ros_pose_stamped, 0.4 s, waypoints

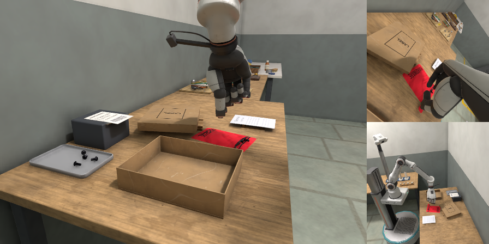R 568 -22 81, -18 10 -98, 32 -94 -15, 3, tips 25 49 155, 25 85 157, 9 61 105, -14 57 94, -31 56 85. Base. Camera 303 551 283, 54 -78 -33, -82 -57 1
pose: {position: {x: 0.5678, y: -0.0223, z: 0.0814}, orientation: {x: -0.980, y: -0.168, z: 0.080, w: 0.064}}
gripper: {position: 0.0026}
thumb: {thumb_x: 0.0246, thumb_y: 0.0489, thumb_z: 0.1547}
index: {index_x: 0.0254, index_y: 0.0845, index_z: 0.1568}
middle: {middle_x: 0.0089, middle_y: 0.0612, middle_z: 0.1048}
ring: {ring_x: -0.0141, ring_y: 0.0574, ring_z: 0.0939}
little: {little_x: -0.0306, little_y: 0.0557, little_z: 0.0850}
base: {forward: 0.0000, left: 0.0000, turn_left: 0.000}

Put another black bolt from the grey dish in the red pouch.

pose: {position: {x: 0.6226, y: 0.0360, z: 0.0931}, orientation: {x: -0.913, y: -0.360, z: 0.123, w: 0.148}}
thumb: {thumb_x: 0.0247, thumb_y: 0.0496, thumb_z: 0.1549}
index: {index_x: 0.0254, index_y: 0.0838, index_z: 0.1567}
middle: {middle_x: 0.0087, middle_y: 0.0616, middle_z: 0.1044}
ring: {ring_x: -0.0141, ring_y: 0.0574, ring_z: 0.0936}
little: {little_x: -0.0302, little_y: 0.0561, little_z: 0.0845}
base: {forward: -0.0001, left: 0.0000, turn_left: 0.000}
